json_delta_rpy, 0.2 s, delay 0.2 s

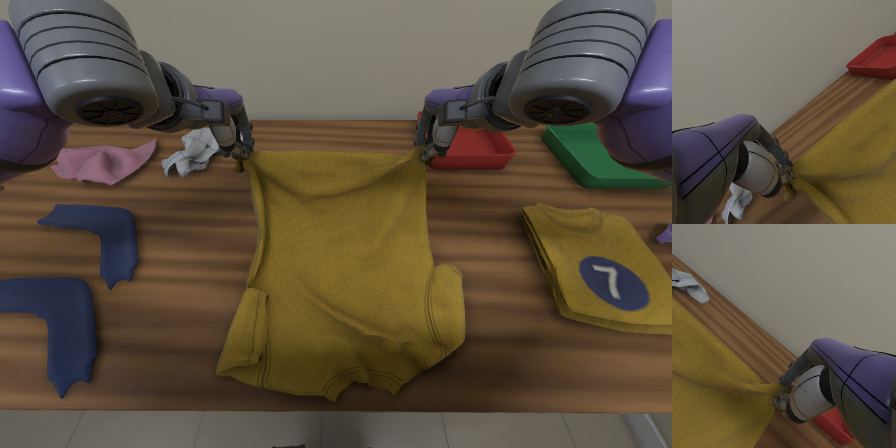R 530 -145 179, 15 2 -99, 98 15 15, 0, tips 19 47 122, 22 61 127, 4 48 122, -13 49 122. L 530 151 179, 15 -2 -99, -98 13 -15, 0, tips 20 -50 120, 21 -62 127, 4 -48 123, -13 -49 122. Base. Head 0 52. Camera 185 0 435, 62 0 -78, 0 -100 0

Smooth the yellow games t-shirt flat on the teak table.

{"right": {"position": {"x": 30.7, "y": -0.7, "z": -19.1}, "rotation": {"roll": 0.4, "pitch": -2.2, "yaw": 0.2}}, "left": {"position": {"x": 30.7, "y": -1.2, "z": -18.3}, "rotation": {"roll": -0.2, "pitch": -2.1, "yaw": 0.0}}}
